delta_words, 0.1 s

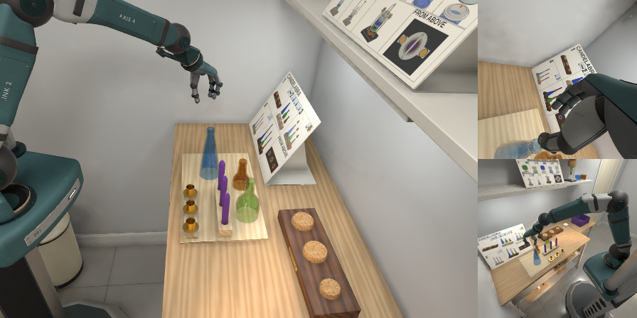R -75 491 995, 0 100 0, 70 0 72, 43, tips 16 20 124, 21 77 125, 4 79 125. Base. Camera 793, 4 59 81, 100 -7 0

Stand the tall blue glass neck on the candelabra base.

R right 23 down 30 near 23 cw 3 close 3t499496500i500500501m500498500 B500500500
